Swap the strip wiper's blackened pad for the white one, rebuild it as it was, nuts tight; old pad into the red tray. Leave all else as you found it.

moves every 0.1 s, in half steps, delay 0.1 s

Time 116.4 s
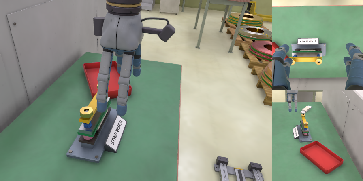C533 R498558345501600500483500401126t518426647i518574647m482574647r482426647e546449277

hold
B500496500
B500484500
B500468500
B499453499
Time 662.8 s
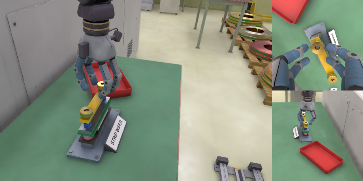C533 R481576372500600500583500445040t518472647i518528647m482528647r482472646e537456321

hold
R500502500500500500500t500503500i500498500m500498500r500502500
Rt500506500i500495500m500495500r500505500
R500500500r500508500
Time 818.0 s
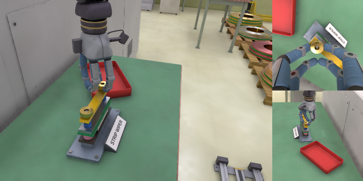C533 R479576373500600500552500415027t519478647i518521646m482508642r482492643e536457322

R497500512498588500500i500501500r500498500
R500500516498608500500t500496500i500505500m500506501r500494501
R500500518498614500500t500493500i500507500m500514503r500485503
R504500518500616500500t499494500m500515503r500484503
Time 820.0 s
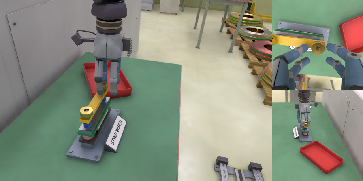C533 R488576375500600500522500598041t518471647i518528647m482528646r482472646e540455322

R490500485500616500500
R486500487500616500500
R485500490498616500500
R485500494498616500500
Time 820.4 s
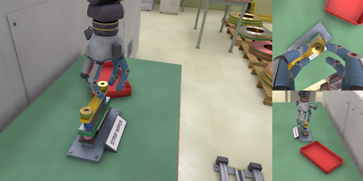C533 R485576372500600500586500551041t518471647i518528647m482528646r482472646e539455321

R484502498500616500500
R482500500500616500500
R482500502498616500500
R486500504498592500500
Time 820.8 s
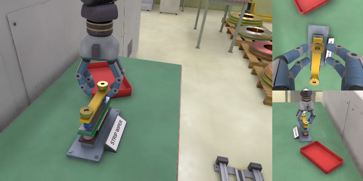C533 R482576371500600500596500473041t518471647i518528647m482528646r482472646e537456321

R494500503500548500500
hold
R500500500
hold
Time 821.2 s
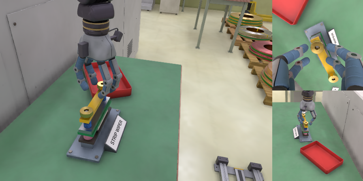C533 R481576372500600500583501445041t518471647i518528647m482528646r482472646e537456321

Rt500504500i500497500m500497500r500503500
Rt500506500i500495500m500494500r500505500
Rm500496500
Rt500506500i500495500m500496500r500505500
Rt500505500i500495500m500496500r500505500
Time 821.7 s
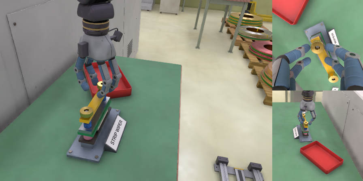C533 R481576372500600500583501445031t518477647i518524647m482523646r482476646e537456321

Ri500495500m500496500r500505500
Rt500502499i500499500m500499500r500501500
Rt500506497i500493497m500495498r500505498
Rt500511496i500487495m500489496r500511496
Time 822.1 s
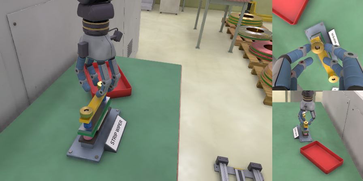C533 R481576372500600500583501445027t518479647i518522647m482520646r482481646e537456321

Rt500513495i500483493m500486494r500515494
R502500500500496500500i500484494m500489496r500511496
R502500500500486500500t500513496i500483494
R506500497500470500500
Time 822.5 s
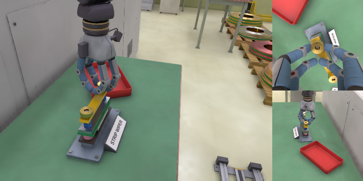C533 R481576372500600500584501446024t518480646i518520646m482508641r482493642e537456321

R508500497500450500500m500498500
R512500497500426500500
R514500498500402500500t500512496i500485495m500499500r500501500
R516500500502388500500t500511496i500487496m500501501r500499501
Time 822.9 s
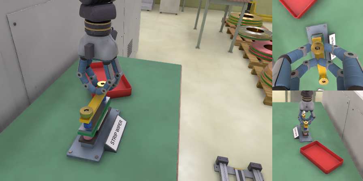C533 R483576371500600500599500484024t519480647i518520646m482507642r482493642e538455321

R519500504502382500500t499510496i500488496m500502501r500498501
R517498506502380500500t499508497i500489497m500504501r500497501
R515498510500380500500t499507497i500490497m500504501r500496501
R512500513500382500500t499506498i501492498m500505502r500495502
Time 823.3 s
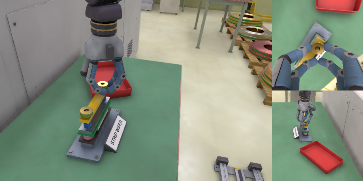C533 R486576372500600500579500562024t519481646i518521646m482510643r482491643e540455321

R508500517502382500500t500508497i501488496m500501500r500499500
R504500518502380500500t500512496i501484495m500496498r500505498
R502500518500380500500i501483494m500494497
R500500516500382500500t499512496i501482494m500494498r500506498
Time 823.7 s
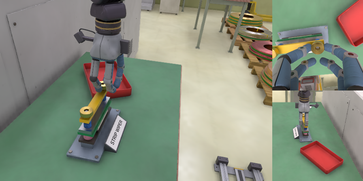C533 R487576376500600500508500600024t519481646i518520646m482510643r482491643e540455323

R500500516500382500500i501484494r500503499
R492500515500380502500i501484495m500499500r500501500
R490500515502380500500t499510496i501486495m500501500r500499500
R489500513502380500500t499509497i501488496m500502501r500498501
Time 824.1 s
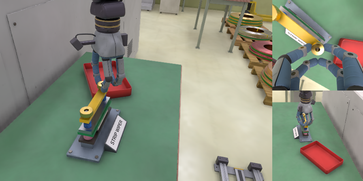C533 R486576378500600500440500580024t519481646i518520646m482507642r482493642e539456324

R485500508502380500500t499508497i502488496m500503501r500497501
R483498508500382500500i502489496
R482500500500382500500i502488497m500502501
R482500498502380502500t499510497i502487496m500499500r500501500
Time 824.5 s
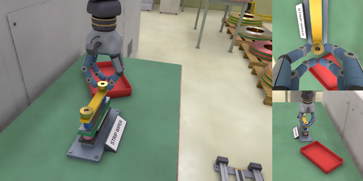C533 R484576380500600500401500510024t519481646i518521646m482510643r482491643e537458326

R481498496502380502500t499512496i502485495m500497499r500504499
R483500492502382500500t499509497i502489496m500501500r500499500
R483500490502382500500i502489496m500501500r500499500
R488500485500380500500t499507498i502491498m500504502r500496502
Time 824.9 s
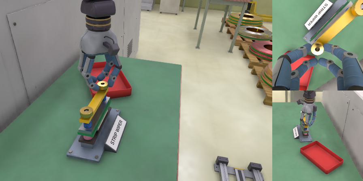C533 R481576379500600500425500434024t519480647i518520646m482509642r482493642e536458325

R492498483500380502500t499508497i503490497m500502501r500498501
R496500482500382502500t499511497i503487496m500498500r500502500
R500500480500382500500t499508497i503492497m500502500r500498500
R500500484502394500500i503491497m500501500r500499500
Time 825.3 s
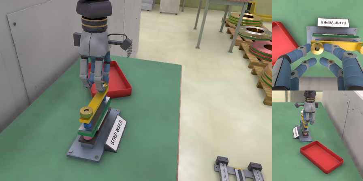C533 R479576376500600500508500400024t519480647i518520646m482511644r482490644e535458323

R504500485502414500500t499505499i503495499m500505502r500494502
R503500492500444500500t499508498i503493498m500502501r500497501
R501500494500474500500t500510497i503490497m500499500r500501500
Ri503490497m500497499r500503499
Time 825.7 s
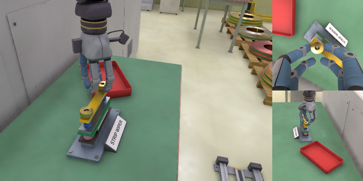C533 R479576373500600500557500418025t518480647i518520646m482514645r482486645e536457322

Rt500509497i503490497
R500500500i503490497m500498499r500502499
R500500500498504500500t500505499i502495499m500499500r500501500
R500500502498510500500t499500500i500499500m500501500r500499500
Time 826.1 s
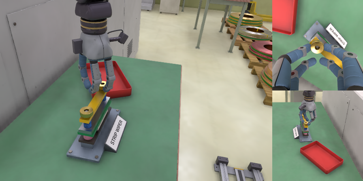C533 R479576373500600500558500418025t519480647i518520646m482511644r482490644e536457322

R500500502500520500500t500499500i500501500m500502501r500498501
R498500504500534500500m500503501r500497501
R497500508500560500500t500499500i500501500
R496500515500588500500i500502500m500503500r500497500
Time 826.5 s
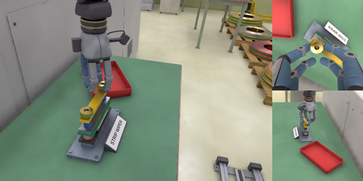C533 R479576374500600500542500409028t518477647i518521647m482513644r482488644e536457322

R498500516498608500500t500496499i500505499m500506500r500494500
R502500518498614500500t500493499i500508500m500511501r500488501
R506500517498616500500t500495499i500506500m500511502r500488502
R508502515500616498500i500503501m500509502r500490502
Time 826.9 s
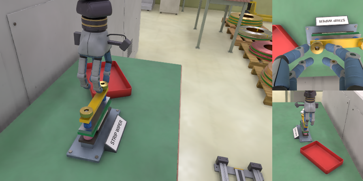C533 R479576378499600500460500408040t518471647i518528646m482522645r482478645e535458325

R510502513500616498500
R513500511498616500500
R515498508498616500500m500502500
R517500506500616500500
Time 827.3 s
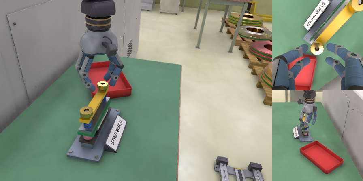C533 R481576380500600500410500457041t518471646i518528647m482527647r482473647e536458326

R516502502500614500500
R518500498500616500500
R517500494498616500500
R515500492498616500500
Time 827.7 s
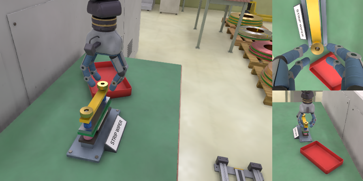C533 R485576380500600500406500535041t518471646i518528647m482528647r482473647e538457325

R513500490498616500500
R511500487500616498500
R509500487500590498500
R503500492500548500500
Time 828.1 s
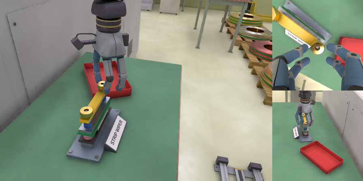C533 R488576377500600500466500594041t518471646i518528647m482528647r482473647e540456323

hold
hold
hold
Rt500503500i500495499m500497500r500503500
Rt500507500i500494499m500493500r500505500
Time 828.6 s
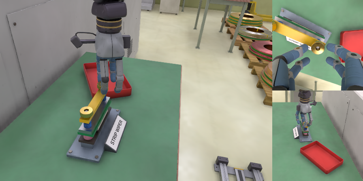C533 R488576377500600500472500596040t518472646i518528647m482528647r482473647e540455323

Rt500510500
Rt500504500i500495500r500505500
Rt500504500i500496500m500495500r500505500
Rt500501500i500499500m500499500r500501500
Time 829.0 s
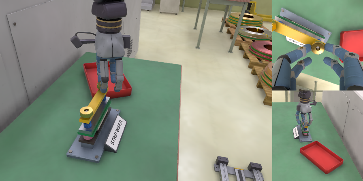C533 R488576377500600500472500596028t518479647i518523647m482522647r482478647e540455323

Rt500506498i500493498m500493498r500506498
Rt500510497i500487496m500488496r500511496
Rt500512495i500484494m500485494r500515494
Rt500511496r500511496
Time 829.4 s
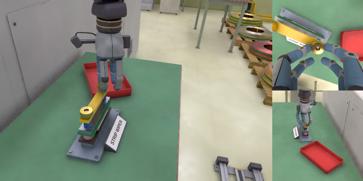C533 R488576377500600500472500596025t518481646i518522646m482511643r482489643e540455323

R500500502500494500500t500513496i500482494m500493498r500507498
R498500502500486500500
R498500504500470500500
R497500508500450500500t500512496i500484495m500498500r500502500
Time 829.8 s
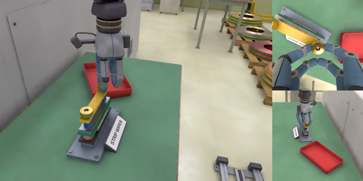C533 R487576377500600500462500592024t519481647i518521646m482506642r482493642e540456323

R495500511500428500500t500509497i500487496m500501500r500499500
R491500511500410500500t500508497i500490497m500504501r500497501
R487500510502400500500t499506498i500493498m500506502r500494502
R485500508502396500500t499505498i500494498m500506502r500494502
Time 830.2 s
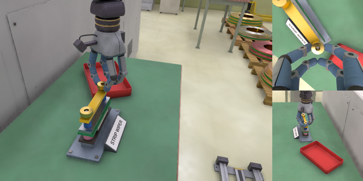C533 R486576379500600500417500556024t519481647i518521646m482509643r482490643e539457325

R485500508502394502500
R485500508500394502500t499507498i501492498m500501500r500499500
R484500502500394500500t499511496i501488496m500495498r500505498
R484500500502396500500t499513495i501485495m500491496r500509496
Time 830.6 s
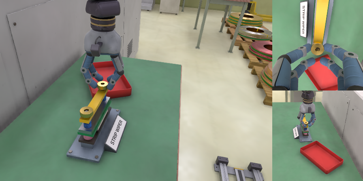C533 R483576380500600500401500486024t519480647i518520646m482512644r482487644e537458326

R483500494502396500500t499514495i501485495r500509497
R485498492502396502500i501485495m500495498r500505498
R485498492500394502500t499512496i501487496m500499500r500501500
R487498489500394500500t499511496i501488496m500500501r500499500
